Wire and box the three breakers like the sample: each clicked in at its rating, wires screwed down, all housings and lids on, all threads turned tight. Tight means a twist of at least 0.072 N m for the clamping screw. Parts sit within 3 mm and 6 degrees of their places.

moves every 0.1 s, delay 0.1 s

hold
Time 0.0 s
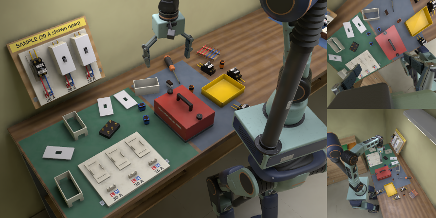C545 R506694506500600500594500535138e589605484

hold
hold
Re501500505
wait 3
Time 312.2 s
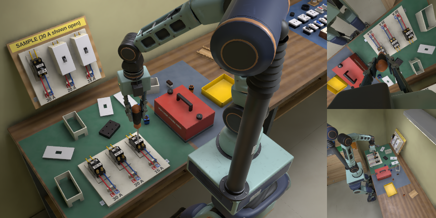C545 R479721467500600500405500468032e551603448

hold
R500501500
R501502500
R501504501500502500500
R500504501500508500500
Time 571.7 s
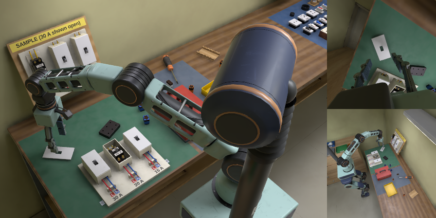C545 R402754465500600499511501599073e480663433

R495506502501498501500
R498501501
hold
R499500500
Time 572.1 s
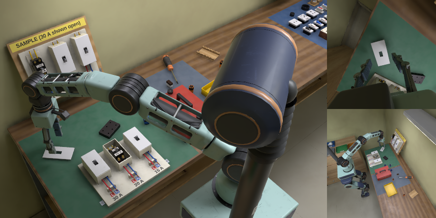C545 R401757466500600500508500600073e479665433

hold
hold
hold
R500506499
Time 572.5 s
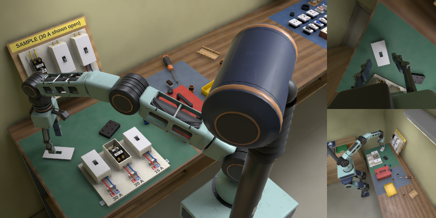C545 R400757466500600500508500600073e479665433

R500512498500501500500
R500520498
R500524499
R500522500
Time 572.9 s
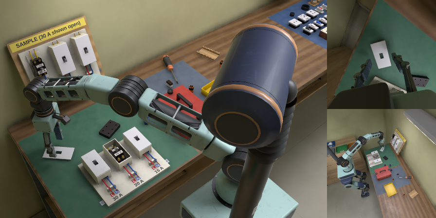C545 R400764466500600500509500600073e478669433

R499515500
R499509500
R500506500
hold
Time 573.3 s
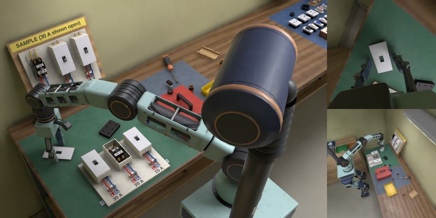C545 R400769466500600500509500600073e477672433

hold
R500500500
R500500500500500500460
R500500500500500500460
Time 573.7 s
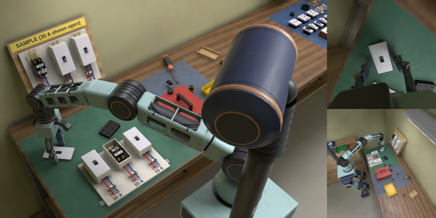C545 R400770466500600500509500600073e477672433

R500500500500500500460
R500500500500500500460
R500500500500500500490
R500500500500500500490
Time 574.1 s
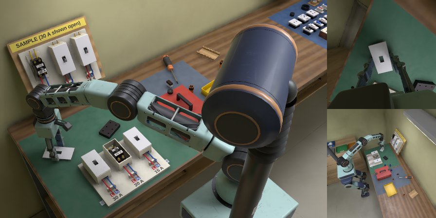C545 R400770466500600500509500600057e477672433

R500500500500500500490
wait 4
R500497500
R500492500
R500483500
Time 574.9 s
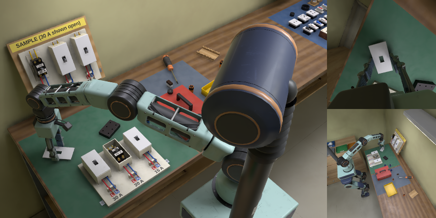C545 R400769466500600500509500600057e477671433

R501474500
R507465499500503500500
R516460498500507500500
R531459496500512499500
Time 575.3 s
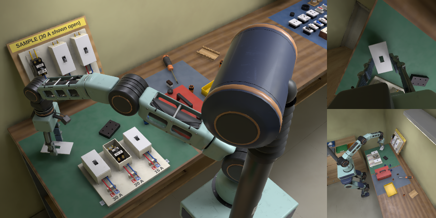C545 R402757465499600500512500599057e481658432

R544464495499517499500
R555473493499522500500e534440484
R563482492499525499500
R567491491499526499500
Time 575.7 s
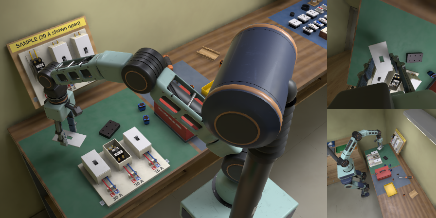C545 R422743463498600500539501592057e496632425

R568498491499527499500
R562505492500525498500
R554511492500521498500
R538516495499515499500
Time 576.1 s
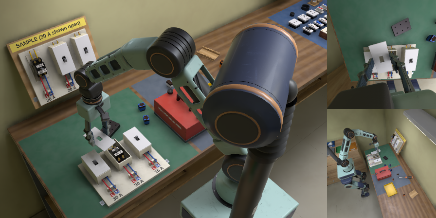C545 R450743459499600500571501571057e510619419

R524519497499510499500
R510517499
R503513499
R500506500500500500460
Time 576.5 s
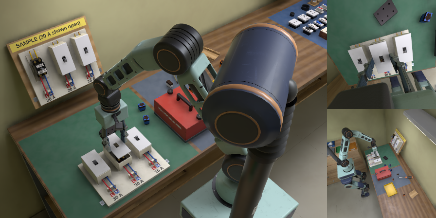C545 R459750458500600499579501562047e510619420

R500502500500500500460
R500500500500500500460
R499500500500500500462
hold
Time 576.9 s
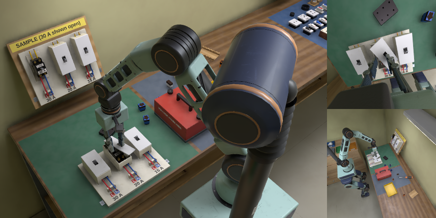C545 R459751458500600499579501561026e509619421

R500500500
hold
hold
hold
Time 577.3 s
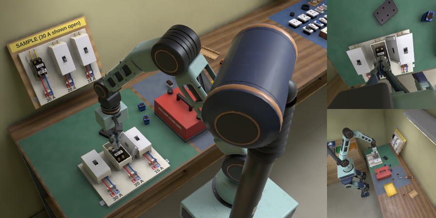C545 R459751458500600499579501561000e509619421

hold
hold
R500498500500500500510
R500496500500499500527
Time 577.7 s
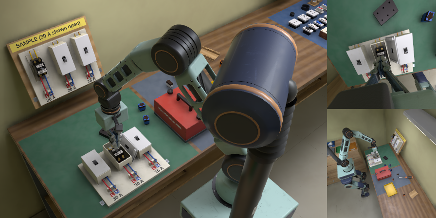C545 R459751458500600499579501561000e509619420

R501494501500496500500
R502494502500491500539
R503495504500482500500
R505498506500472500532
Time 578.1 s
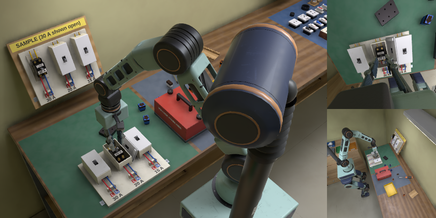C545 R459748459500600500572501569042e512618421

R506500507500467500500
R506501507500464500532
R506501507500463500500
R507501508500463500527
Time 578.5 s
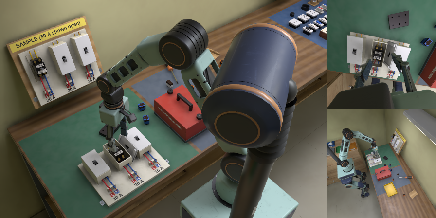C545 R462748462500600500530500596085e515618426

R507501508500463500500
R506501507500463500533
R506501507500464500500
R506502507500465500518
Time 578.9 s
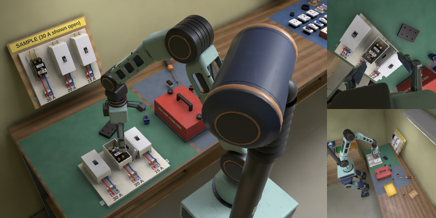C545 R465749465500600500475500597122e519618431

R505505506500471500500
R503508504500479501500
R502509502500488501500
R501507502
